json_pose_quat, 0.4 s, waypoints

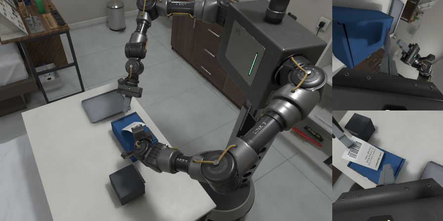R 585 -148 157, 37 53 -77, 82 -57 0, 0. L 558 -9 164, -3 -92 -40, 19 -39 90, 0. Base. Camera 680 673 1014, -24 -65 -72, -95 30 5
{"right": {"position": [0.585, -0.148, 0.157], "rotation": [0.158, -0.834, -0.434, -0.303], "gripper": 0.000}, "left": {"position": [0.558, -0.009, 0.164], "rotation": [0.546, 0.833, 0.071, -0.062], "gripper": 0.000}, "base": [0.000, 0.000, 0.000]}

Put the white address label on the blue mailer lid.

{"right": {"position": [0.585, -0.148, 0.156]}, "left": {"position": [0.559, -0.026, 0.162], "rotation": [0.540, 0.835, 0.004, -0.107]}}
